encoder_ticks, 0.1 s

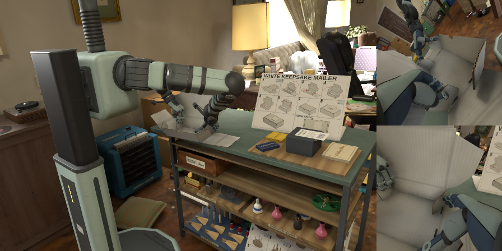R joints 76 51 68 105 10 17 -37, 495 -104 770, -8 64 -76, 99 -3 -13, 81, tips 13 -24 96, 18 103 96, 3 103 97, -10 103 94. L joints 85 34 71 81 35 -17 -124, 519 95 772, 7 2 -100, -7 100 1, 0, tips 14 -32 104, 18 -43 105, 5 -41 105, -10 -39 101. Torso joints 700. Base. Camera -503 -949 1283, 68 65 -35, 66 -74 -9
2912,2627,2817,3240,2165,2245,1632,81,13,-24,96,18,103,96,3,103,97,-10,103,94,3012,2431,2850,2974,2449,1850,635,0,14,-32,104,18,-43,105,5,-41,105,-10,-39,101,700,0,0,2048

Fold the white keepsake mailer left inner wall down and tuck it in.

2907,2622,2815,3230,2159,2240,1629,81,13,-23,96,19,102,96,3,103,98,-10,103,95,3011,2429,2850,2972,2448,1849,634,0,14,-57,93,17,-28,96,4,-36,102,-9,-37,101,700,0,0,2048
